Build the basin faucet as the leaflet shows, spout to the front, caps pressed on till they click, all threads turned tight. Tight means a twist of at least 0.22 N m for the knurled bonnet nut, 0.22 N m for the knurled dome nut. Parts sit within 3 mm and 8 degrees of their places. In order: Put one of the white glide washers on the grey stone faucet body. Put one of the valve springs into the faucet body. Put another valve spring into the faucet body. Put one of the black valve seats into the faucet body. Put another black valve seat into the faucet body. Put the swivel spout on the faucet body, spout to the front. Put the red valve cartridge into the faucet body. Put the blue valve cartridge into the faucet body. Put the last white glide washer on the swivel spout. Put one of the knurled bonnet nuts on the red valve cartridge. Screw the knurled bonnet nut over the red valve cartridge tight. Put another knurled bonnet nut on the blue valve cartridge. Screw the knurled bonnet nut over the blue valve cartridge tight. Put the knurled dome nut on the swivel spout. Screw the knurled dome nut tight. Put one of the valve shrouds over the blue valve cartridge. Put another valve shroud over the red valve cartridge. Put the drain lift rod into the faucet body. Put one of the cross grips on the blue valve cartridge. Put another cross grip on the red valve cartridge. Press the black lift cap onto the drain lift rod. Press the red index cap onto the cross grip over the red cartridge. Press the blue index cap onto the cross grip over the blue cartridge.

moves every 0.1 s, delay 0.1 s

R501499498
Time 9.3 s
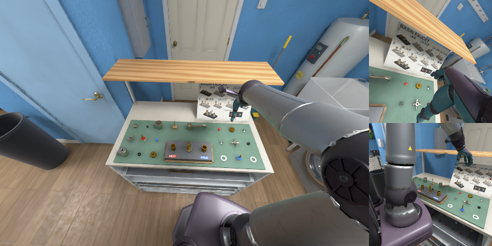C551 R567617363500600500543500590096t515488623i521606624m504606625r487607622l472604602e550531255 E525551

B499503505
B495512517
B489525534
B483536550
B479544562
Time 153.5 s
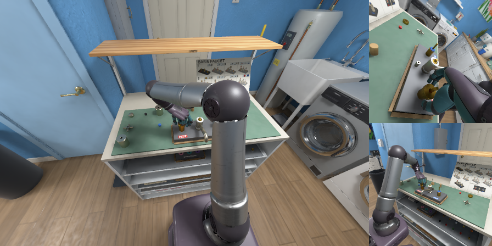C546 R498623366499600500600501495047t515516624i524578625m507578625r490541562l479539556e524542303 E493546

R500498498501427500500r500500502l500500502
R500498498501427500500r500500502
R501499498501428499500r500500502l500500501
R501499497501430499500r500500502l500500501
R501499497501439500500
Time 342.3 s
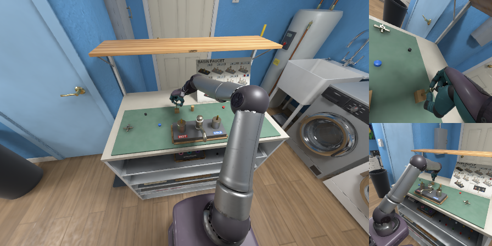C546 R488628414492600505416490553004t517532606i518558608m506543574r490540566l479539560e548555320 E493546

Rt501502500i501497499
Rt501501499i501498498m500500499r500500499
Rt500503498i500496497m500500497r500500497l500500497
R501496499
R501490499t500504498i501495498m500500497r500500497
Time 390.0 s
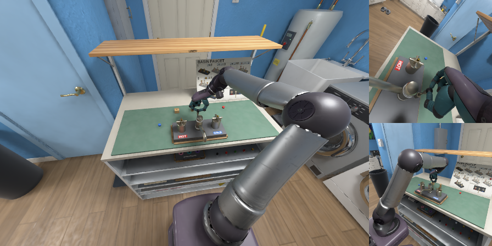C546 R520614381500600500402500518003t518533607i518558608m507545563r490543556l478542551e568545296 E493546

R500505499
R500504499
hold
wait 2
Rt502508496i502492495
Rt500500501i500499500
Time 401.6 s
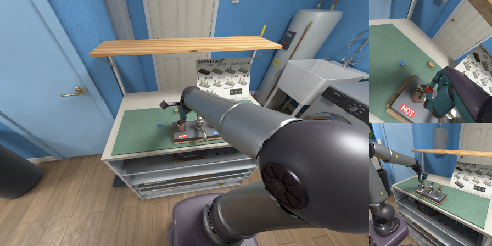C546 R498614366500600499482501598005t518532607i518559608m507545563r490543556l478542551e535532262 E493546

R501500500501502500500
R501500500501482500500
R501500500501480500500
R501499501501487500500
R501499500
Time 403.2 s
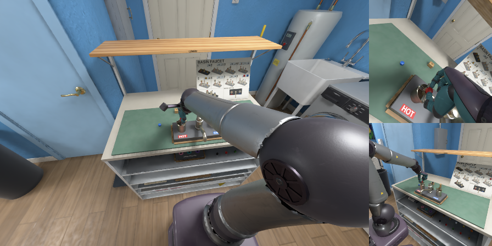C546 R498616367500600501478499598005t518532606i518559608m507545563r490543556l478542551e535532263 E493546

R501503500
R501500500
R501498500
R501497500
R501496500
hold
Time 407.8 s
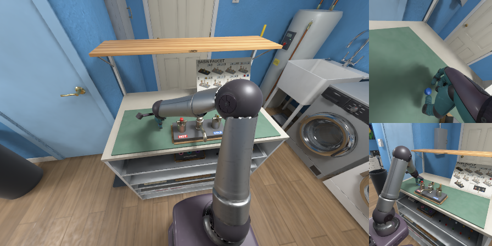C546 R463641381500600500470500595017t517524606i517570608m507543574r490540566l479539560e532543306 E493546

hold
R501502499
hold
hold
hold
Rt500505500i500495500
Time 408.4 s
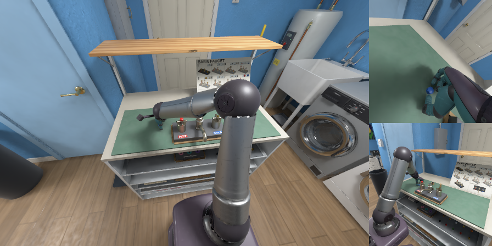C546 R463643381500600500470500595017t517524606i517570608m507543574r490540566l479539560e532544308 E493546

hold
Ri500495500
Rt500502500i500495500
Ri500495500
Rt500502500i500495500
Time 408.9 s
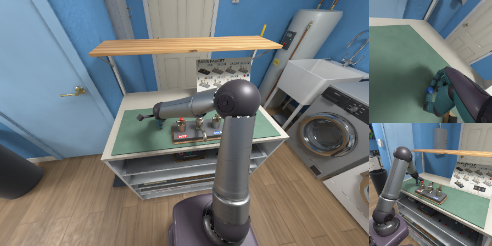C546 R463643381500600500470500595009t517529606i518563608m507543574r490540566l479539560e532544308 E493546

Rt500503500i500495500
Ri500499500
Rt501504498i501495497m500500499r500500499l500500499
Rt501510495i502490494m500500497r500500497l500500497
Rt502514492i503485491
Rt501513493i503486491m500500497r500500497l501500497
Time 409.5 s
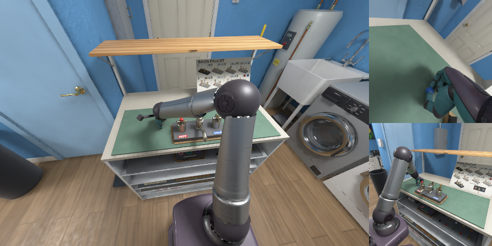C546 R463643381500600500470500595004t518532606i518560608m507543573r490540565l479539558e532544308 E493546

R501497499t501515493i503484491m500500497r500500497l501501498
R501493499m500500497l501501498
R502486499m500500497r500500497l500500498
R504478499m500500497l500500498
R509468499m500500497r500501497l500500498
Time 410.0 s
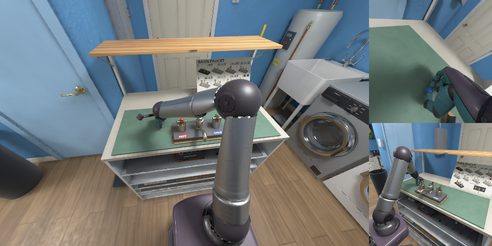C546 R463642381500600500470500595004t518532607i518559609m507543568r490540560l479540555e532544307 E493546

R518457498500501500500
R530450497m500501498r500501498l500501498
R541447495500502500500
R550450494500502500500
R557455493500502500500i503484490m500501499r499501499l500501499e522485453
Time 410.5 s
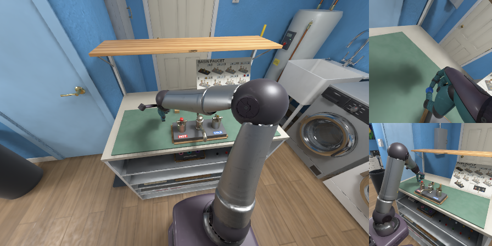C546 R471625381500600500471500596004t518532607i518559609m507544564r490541557l479541552e539538296 E493546

R562462493499502500500
R567470493499503500500
R570479492499503500500
R572486492500503500500
R573492491500503500500
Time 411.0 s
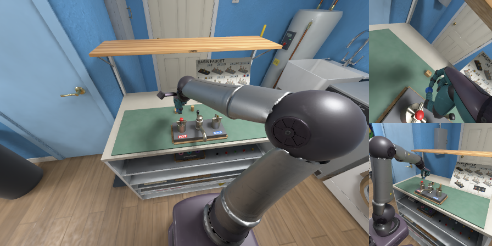C546 R496610378500600500475500597005t518532607i521559609m507545563r490542556l478542551e545533276 E493546

R574495492500503500500
R575498492500503500500
R575500492500503500500
R571503492500503500500
R564505493
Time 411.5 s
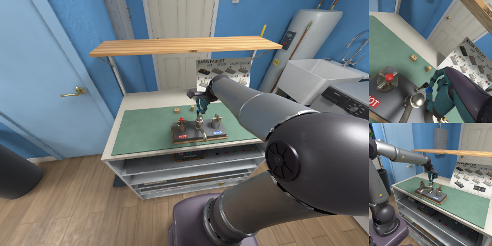C546 R526608375500600500479500598005t518532607i521559609m507545563r490542556l478542551e538532264 E493546

R552507494500502499500
R538508495
R524507497
R512505498
R505502499500501500500
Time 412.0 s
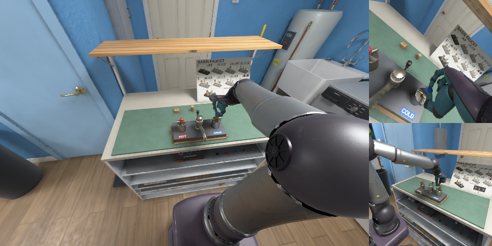C546 R546611373500600500481500598005t518532607i521559609m507545563r490542556l478542551e538532264 E493546

hold
hold
hold
hold
R500502499
R500505499
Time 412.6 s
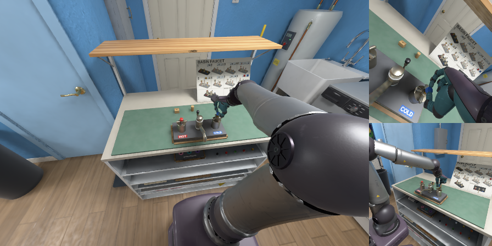C546 R548612373500600500482500598005t518532607i521559609m507545563r490542556l478542551e539532264 E493546

R500506499
R501506499500501500500
R501504499500507500500t502515492i501483489r500501499
R501503499500515500500
R500502498500521500500
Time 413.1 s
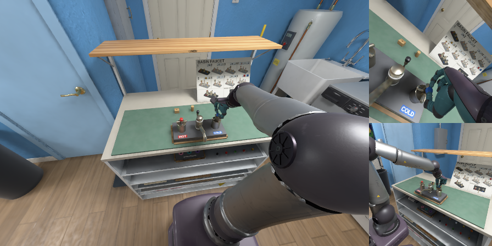C546 R548614373500600500486500599005t519532607i519559609m507545563r490543556l478542551e539532265 E493546

R500501498500524500500
R500501498500529500500
R500502498500534500500
R500502498500524500500
R500502498500502500500
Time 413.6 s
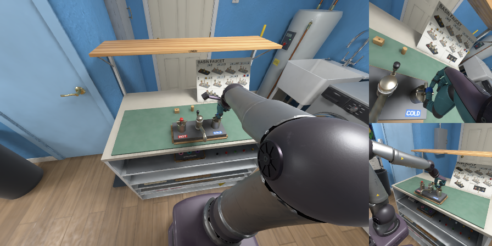C546 R548614373500600500525500597005t519532607i518559609m507545563r490543556l478542551e535532263 E493546

R501502499500482500500
R501502499500479500500
hold
hold
R500500499
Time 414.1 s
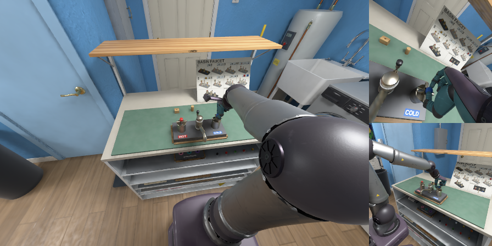C546 R548615372500600500511500599005t520532607i518559609m507545563r490543556l478542551e536532263 E493546

R500500499500499500500
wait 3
R500501499
R500503499
R500505499
R500506499
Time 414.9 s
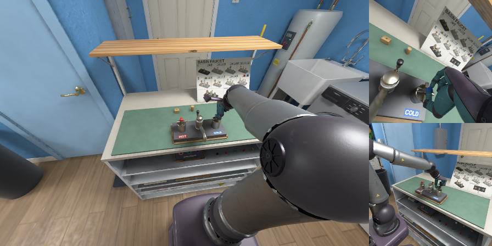C546 R548615373500600500510500600005t520532607i518559609m507545563r490543556l478542551e536532263 E493546

R500506499t500514492
R500506499
R500506499
hold
R500503498
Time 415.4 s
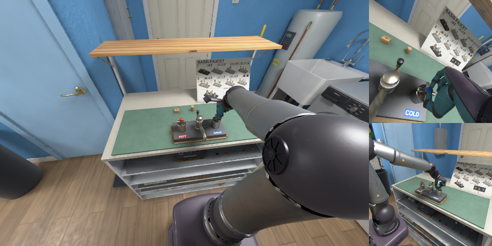C546 R548616373500600500510500600005t519532606i518560609m507545563r490543556l478542551e537532264 E493546

R500500498t499514493
R500497498
R500496498
hold
hold
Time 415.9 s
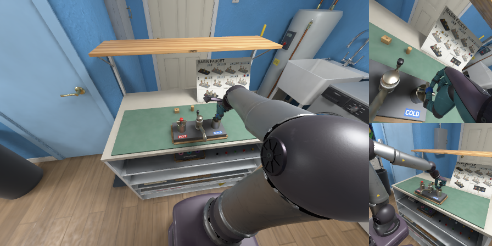C546 R548616372500600500510500600004t519533607i518560609m507545563r490543556l478542551e536532263 E493546

hold
Rt500507497i502490495
Rt500499500i500499500
Rt500497500i500502500
Rt500495501i499504499
R501498499t499490500i499511498m500499503r500499502l500499501
Rt499491501i499513498m500499507r500498506l501497503
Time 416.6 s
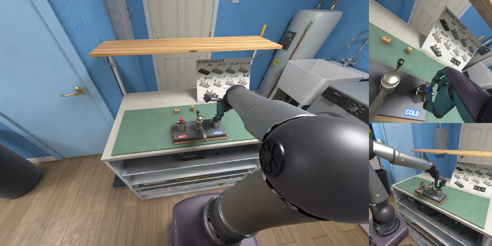C546 R548615372500600500510500600010t518529607i517563609m507545563r490543556l478542551e536532263 E493546

R501499500i499508499m500498507r500499504l500499504
Rt499498499i500502499m500500506r500497504l500499503
Rm500500504r500499505l501499505
Ri500499500m500500503
Rr500501503l501500504
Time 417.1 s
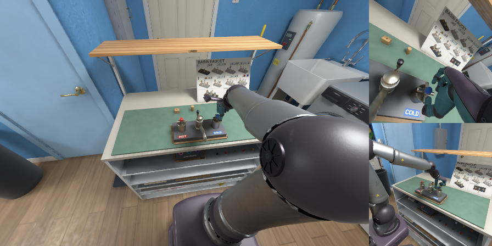C546 R548615372500600500510500600021t517522606i517573607m507544572r490539563l479539557e536532263 E493546

Rr500500502
R500496499r500500501l500500501
R500491500
R500482501500498500500m499500501
R500473502500496500500
R499463505500492500500
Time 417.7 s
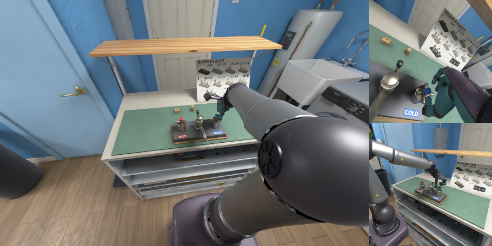C546 R548613373500600500509500600021t517522606i517572608m506543574r490540566l479539560e535532263 E493546

R498454508500488500500
R497452510500485500500
R497455510500485500500
R498463507500488500500
R499472504
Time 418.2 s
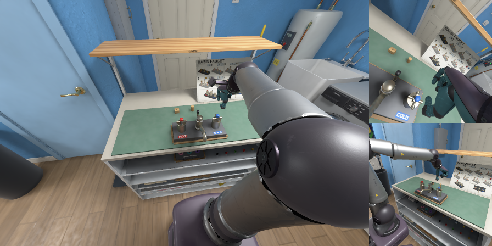C546 R547596376500600500493500600021t517522606i517572608m506543574r490540566l479539559e535532263 E493546

R500481502500496501500
hold
hold
R500499499500500500500
hold
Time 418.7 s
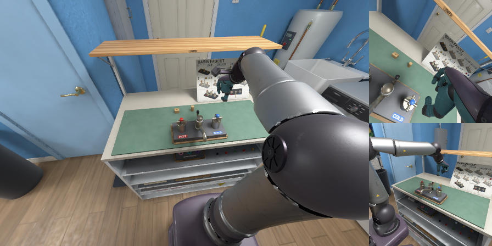C546 R546588377500600500486500599021t517522606i517572608m506543574r490540566l479539559e537532264 E493546

hold
hold
hold
hold
hold
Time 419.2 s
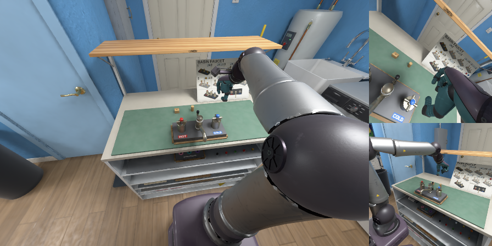C546 R546588377500600500487500599021t517522606i517572608m506543574r490540566l479539559e537532264 E493546

hold
hold
hold
hold
hold
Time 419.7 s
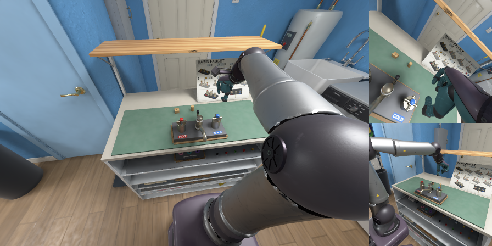C546 R546588377500600500487500599021t517522606i517572608m506543574r490540566l479539559e537532264 E493546

done
